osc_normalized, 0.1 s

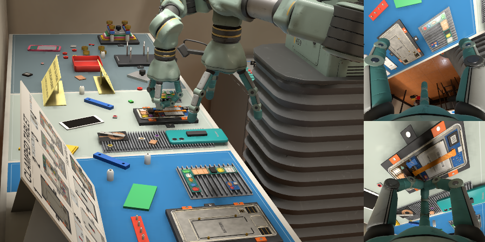R 438 -185 42, 0 0 -100, -52 85 0, 0, tips 0 -9 133, 6 3 131, -7 5 133. L 409 262 221, 0 0 -100, 0 -100 0, 142, tips 0 82 147, 71 -41 147, -71 -41 147. Base. Camera 786 1410 696, -23 -89 -39, -97 22 6

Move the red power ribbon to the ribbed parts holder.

[0.018, 0.031, 0.001, 0.000, 0.000, -0.048, 1.00, 0.000, 0.000, 0.000, 0.000, 0.000, 0.000, 0.000, 0.000, 0.000, 0.000, 0.000, 0.000, 0.000, 0.000, 0.000, -1.00, 0.000, 0.000, 0.000, 0.000, 0.000, 0.000, 0.000, 0.000, 0.000, 0.000, 0.000, 0.000]
